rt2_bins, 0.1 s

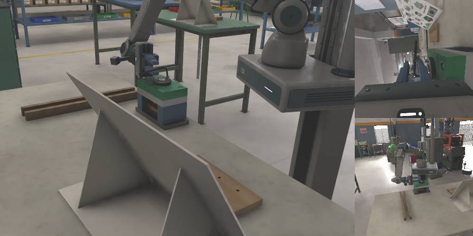R 504 20 983, -18 98 0, 0 0 -100, 22. Base. Camera 704 1087 1294, -23 -89 -40, -97 24 3

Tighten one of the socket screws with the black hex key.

0 129 124 133 127 128 129 205 128 128 128
